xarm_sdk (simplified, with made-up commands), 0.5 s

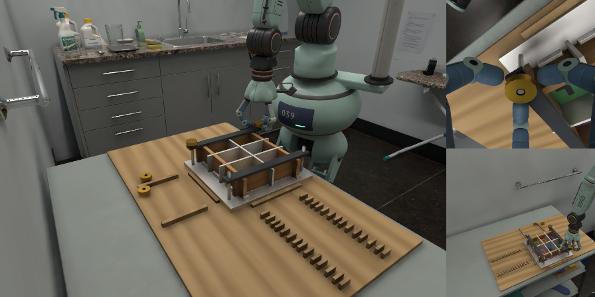R 296 9 87, 0 0 -100, 98 18 0, 37, tips 0 -26 132, 23 13 133, -23 13 133. Base. Camera 975 500 446, -64 -61 -46, -69 73 -1
arm.set_servo_cartesian([295.7, 8.6, 87.3, 179.9, 0.1, 100.5])
arm.set_gripper_position(220)
arm.move_thumb(0.0, -26.4, 132.1)
arm.move_index(22.9, 13.4, 133.0)
arm.move_middle(-22.7, 13.2, 132.6)
base.move(0.0, 0.0, 0.0)

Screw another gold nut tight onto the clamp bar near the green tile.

arm.set_servo_cartesian([295.6, 8.7, 87.4, 180.4, 0.0, 159.6])
arm.move_thumb(0.0, -26.6, 132.1)
arm.move_index(22.7, 13.3, 133.0)
arm.move_middle(-23.0, 12.6, 132.5)
base.move(0.1, 0.0, 0.0)
